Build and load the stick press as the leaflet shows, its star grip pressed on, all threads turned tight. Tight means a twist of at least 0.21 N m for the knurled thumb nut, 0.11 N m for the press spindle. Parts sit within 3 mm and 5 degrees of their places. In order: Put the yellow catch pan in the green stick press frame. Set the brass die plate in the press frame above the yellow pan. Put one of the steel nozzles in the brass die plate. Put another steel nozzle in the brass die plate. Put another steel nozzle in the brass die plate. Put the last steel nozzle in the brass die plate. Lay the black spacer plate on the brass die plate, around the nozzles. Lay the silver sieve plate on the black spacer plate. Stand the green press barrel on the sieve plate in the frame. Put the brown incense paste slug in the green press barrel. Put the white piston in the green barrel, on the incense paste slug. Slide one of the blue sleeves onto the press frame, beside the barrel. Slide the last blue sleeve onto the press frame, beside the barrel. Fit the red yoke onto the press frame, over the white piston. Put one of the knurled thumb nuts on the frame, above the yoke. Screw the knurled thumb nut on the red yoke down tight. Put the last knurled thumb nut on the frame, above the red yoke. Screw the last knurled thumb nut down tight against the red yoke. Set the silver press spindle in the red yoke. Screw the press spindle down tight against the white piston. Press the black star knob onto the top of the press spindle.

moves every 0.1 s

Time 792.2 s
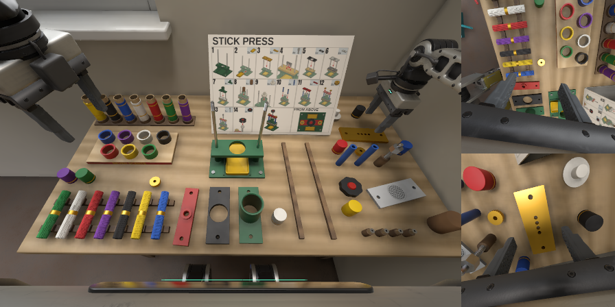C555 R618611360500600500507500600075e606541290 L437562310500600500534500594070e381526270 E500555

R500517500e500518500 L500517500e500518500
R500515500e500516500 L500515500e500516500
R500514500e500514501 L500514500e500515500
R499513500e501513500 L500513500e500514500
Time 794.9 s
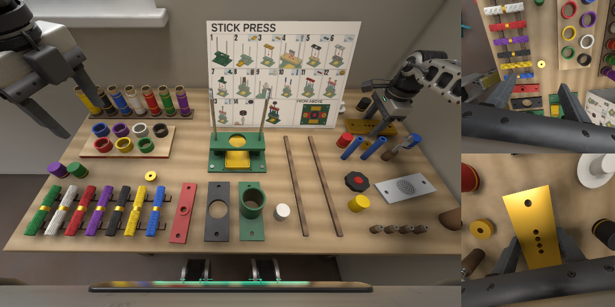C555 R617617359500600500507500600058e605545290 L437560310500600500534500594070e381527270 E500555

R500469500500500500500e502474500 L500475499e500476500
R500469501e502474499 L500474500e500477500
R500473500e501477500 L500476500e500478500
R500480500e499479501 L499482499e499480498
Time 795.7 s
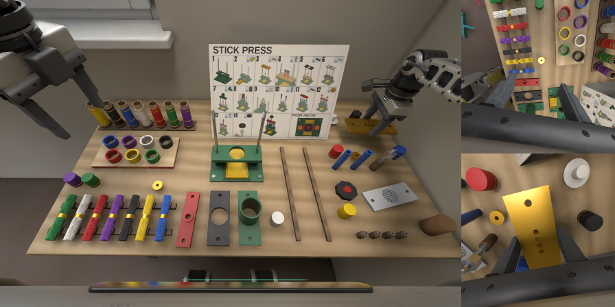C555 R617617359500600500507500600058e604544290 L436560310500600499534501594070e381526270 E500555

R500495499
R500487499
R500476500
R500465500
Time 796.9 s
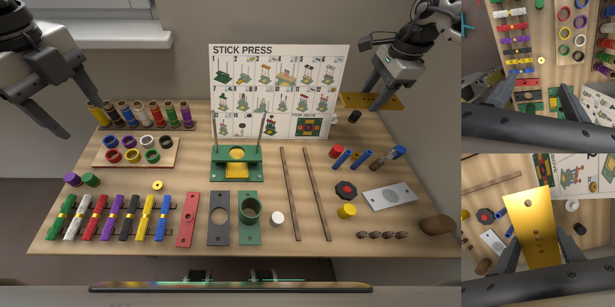C555 R593585353501600500506500600058e613532284 L436560310500600500534501594070e381526270 E500555

R451481489
R451482489500499500500
R450483489500499500500
R450483489
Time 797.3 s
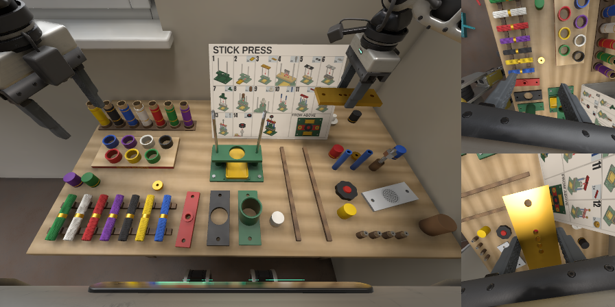C555 R572578348501600500504500600058e610530288 L436560310500600500534501594070e381526270 E500555

R450484489500499501500e485492515
R451486488
R451487488500499500500
R450487488
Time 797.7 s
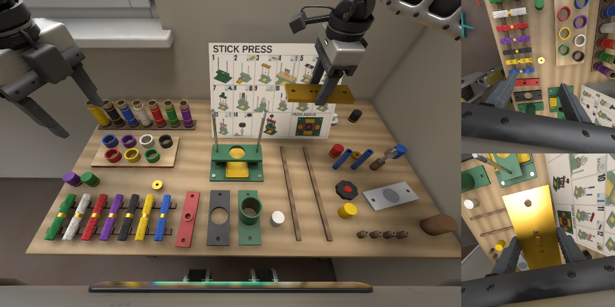C555 R550571343500600500503500600058e602527295 L437559310500600500534500594070e381526270 E500555

R449488488500499500500
R450490488500498500500
R450492488
R450493488
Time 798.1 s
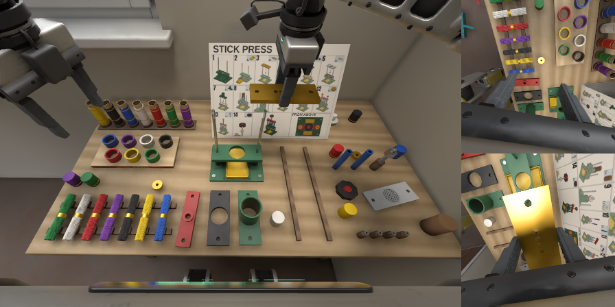C555 R527568338501600500501500600058e589525303 L437559310500600500534500594070e381526270 E500555

R451496489
R456501490500499500500
R464505491
R477509495
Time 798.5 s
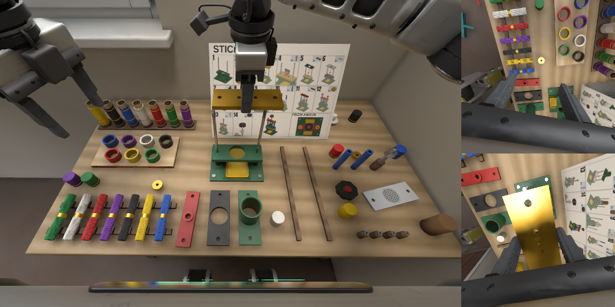C555 R508569333501600500501500600058e574525308 L437559310500600500534500594070e381526270 E500555

R490511498
R497507499
hold
hold
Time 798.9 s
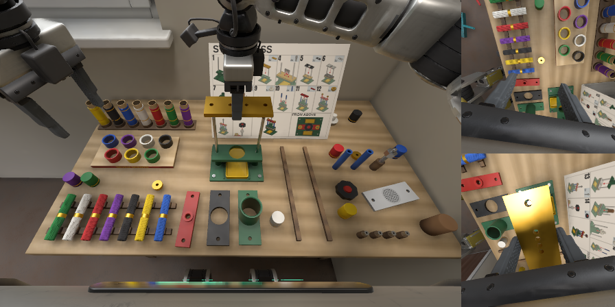C555 R505573333501600500501500600058e572527308 L437559310500600500534500594070e381526270 E500555

hold
hold
hold
R501497499
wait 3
R500499500
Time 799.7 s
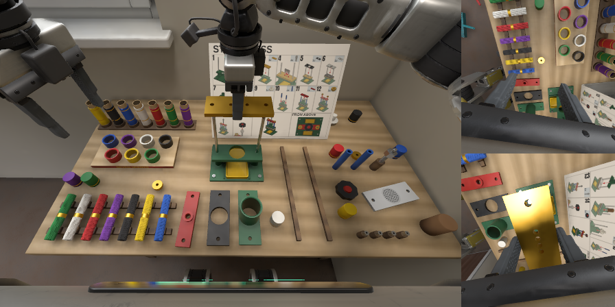C555 R505572332500600500501500600058e572527308 L437559310500600500534500594070e381526270 E500555

R501500500501500500500
R501502500
R500502500
R500502500
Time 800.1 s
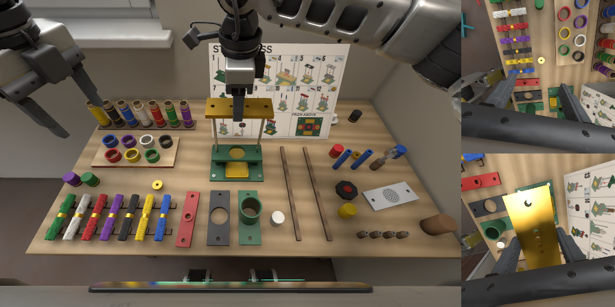C555 R505574333500600501501499600058e573528308 L436559310500600500534500594070e381526270 E500555

R500502500
R500502500
R500502499
R500502499
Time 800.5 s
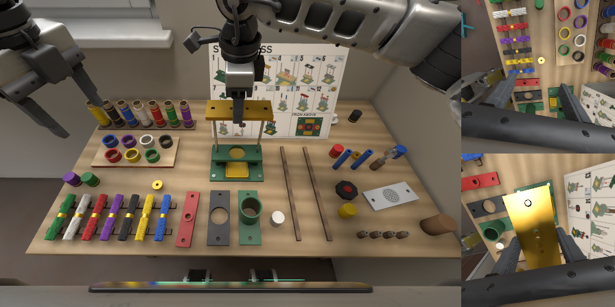C555 R505576333500600501501499600058e573528308 L437559310500600500534500594070e381526270 E500555

hold
R500498500
hold
hold
R500508500
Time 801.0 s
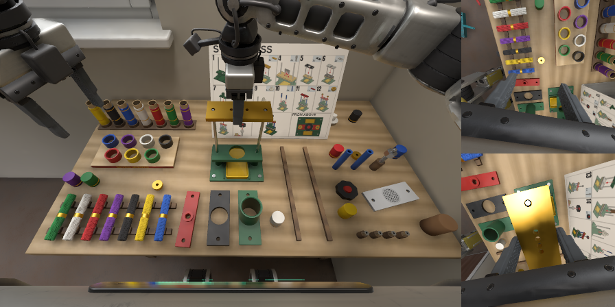C555 R505576333500600501501499600058e573529308 L437559310500600500534500594070e381526270 E500555

R500521500
R500533500
R500540500
R500543500
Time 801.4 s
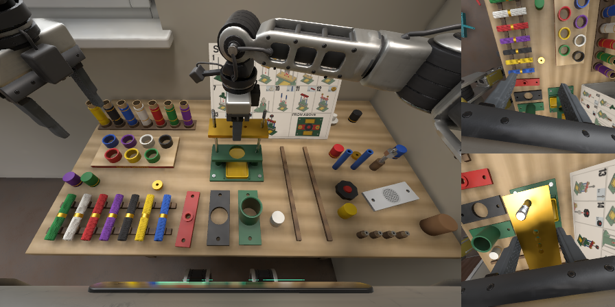C555 R506593333500600501501499600058e573536308 L437559310500600500534500594070e381526270 E500555

R500543500
R500541500
R501538500
R501529500
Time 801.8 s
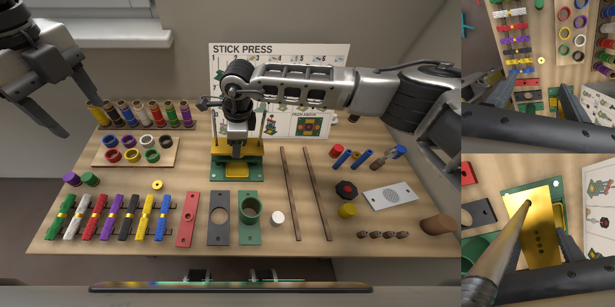C555 R506612333500600501500499600058e572545306 L437559310500600500534500594070e381526270 E500555

R500519500
R500508500
hold
hold
R500500500500500500513
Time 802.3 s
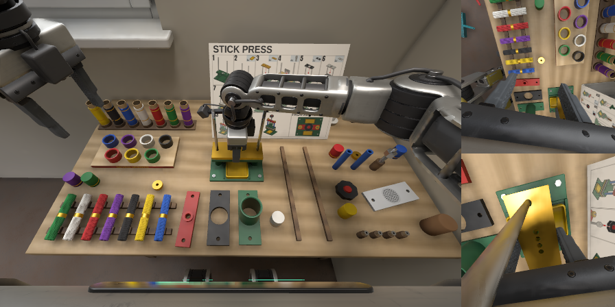C555 R506615333500600501500499600058e571548305 L437559310500600500534500594070e381526270 E500555

hold
hold
hold
R500495499
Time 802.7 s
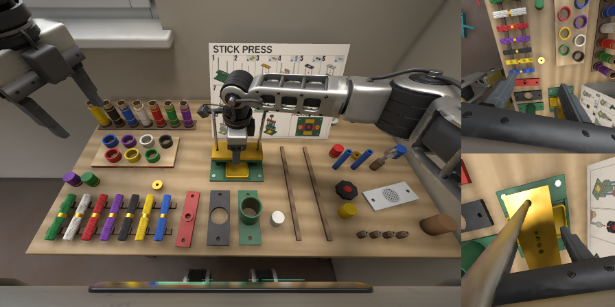C555 R506615333500600501500499600071e571548306 L437559310500600500534500594070e381526270 E500555

R500486499
R500473500
R500460500
R500456500
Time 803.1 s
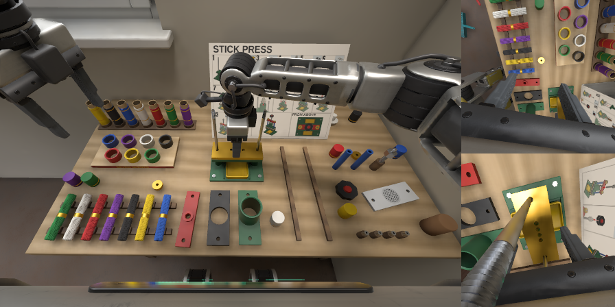C555 R505604333500600501500499600071e572543307 L437559310500600500534500594070e381526270 E500555

R501460500
R507469499500501500497
R517479497500503499500
R529490495500506499497
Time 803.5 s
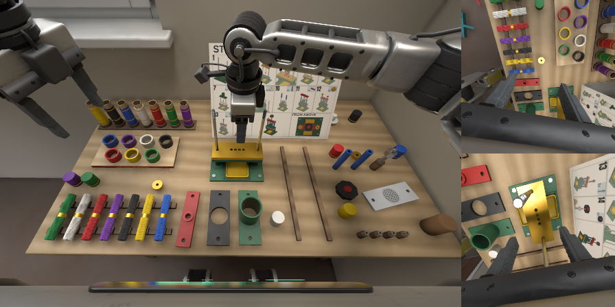C555 R509590332501600501503499600068e577536307 L437559310500600500534500594070e381526270 E500555

R541500493499508499500
R548506491499509499495
R549510489499510498500
R549512486500511498495
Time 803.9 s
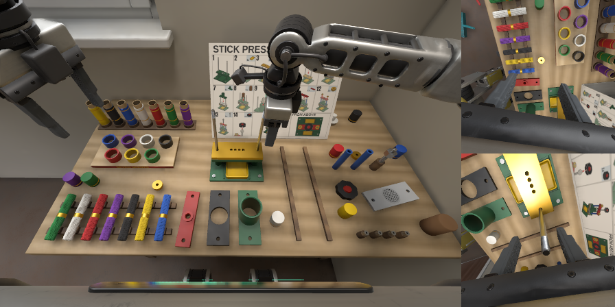C555 R529591329503600500516499599060e594536300 L436559310500600500534500594070e381526270 E500555

R548513483500511498500
R546513480499512498495
R544513478499512498500
R542514475499512498494
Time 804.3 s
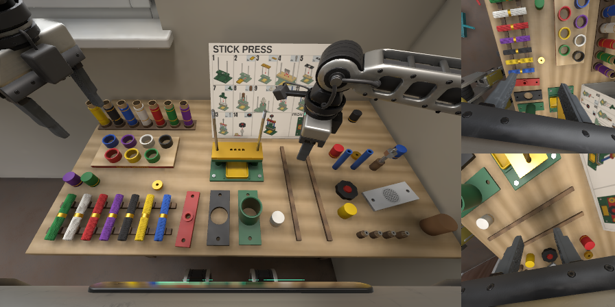C555 R550597320505600499534499594050e611538287 L437559310500600500534500594070e381526270 E500555

R541514471499512498500e530496464
R539513468499512498495
R536512466499512498500
R534514464498511499495
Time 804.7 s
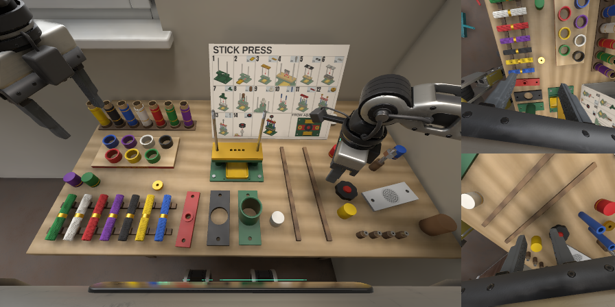C555 R567604306507600497551499586039e623537270 L437559310500600500534500594070e381526270 E500555

R532514461498511499500
R529515460499511498496
R526516459499510498500
R523519462499509499497
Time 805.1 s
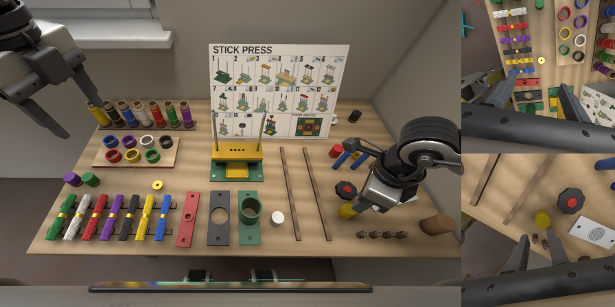C555 R580610288509599494564499577030e630534250 L436559310500600500534500594070e381526270 E500555

R519521469499508499500
R512521478499505499500
R506519489499503500500
R503513497
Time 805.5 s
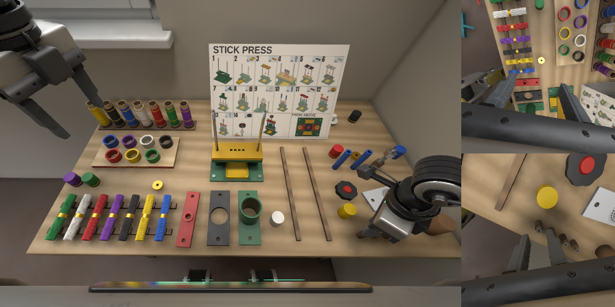C555 R586619278509599492571500571027e632532243 L437559310500600500534500594070e381526270 E500555

R500506499
R500501500
hold
hold
R500507501
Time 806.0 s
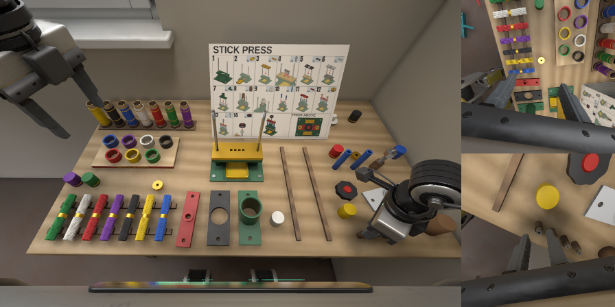C555 R586621278509599492571500571027e631533243 L437559310500600500534500594070e381526270 E500555

R501513502
R500515501
R500513500
R500508500
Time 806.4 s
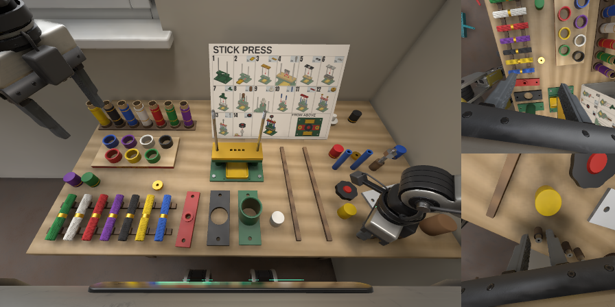C555 R586627279509599492571500571027e631535246 L437559310500600500534500594070e381526270 E500555

R500503500
R500501500
hold
hold
R500500500500500500473
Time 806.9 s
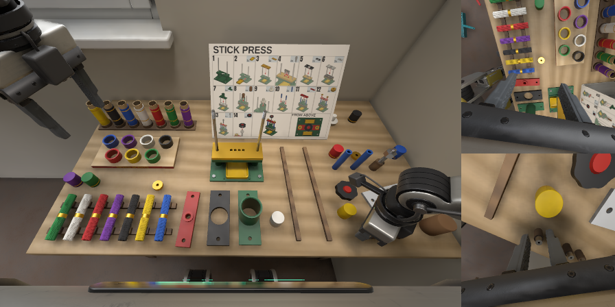C555 R587628279509599492571500571027e631535246 L437559310500600500534500594070e381526270 E500555

hold
hold
hold
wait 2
R500490500
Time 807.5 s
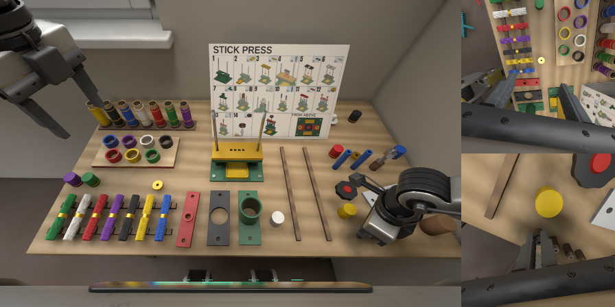C555 R587628279509599491571500571010e631535246 L437559310500600500534500594070e381526270 E500555

R499479501
R496471503500499500500
R490467507500497500500
R479471515500496500500
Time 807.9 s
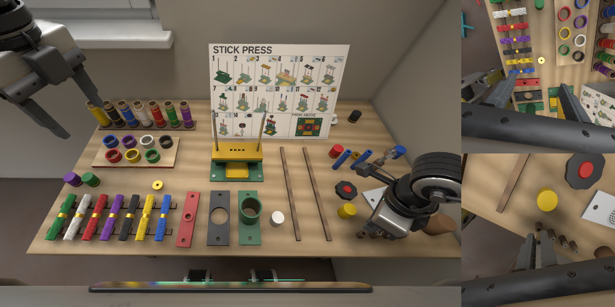C555 R584616280509599492569500572010e631532244 L437559310500600500534500594070e381526270 E500555

R468477523499495500500e493509538
R462482527499494500500
R460485529500494500500
R460486529500493500500
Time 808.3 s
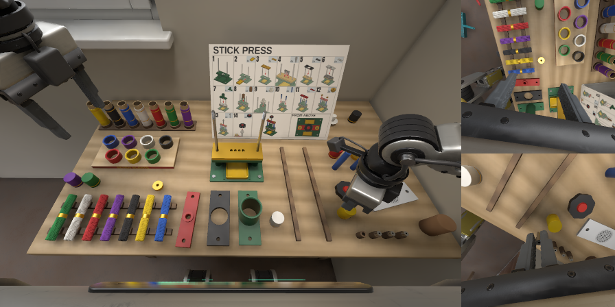C555 R569608291509599492563500578010e626538263 L437560310500600500534500594070e381526270 E500555

R460484529500493500500
R461481528501493500500
R461479527501492500500
R462477527500492500500e468493539
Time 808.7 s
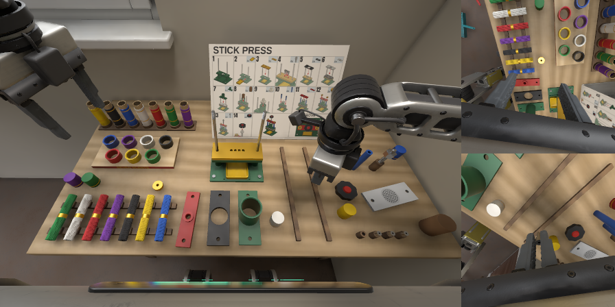C555 R551599304511599494553500584010e613540283 L437560310500600500534500594070e381526270 E500555

R464474526500493500500
R465471525500493500500
R466470524500492500500
R467469524500492500500
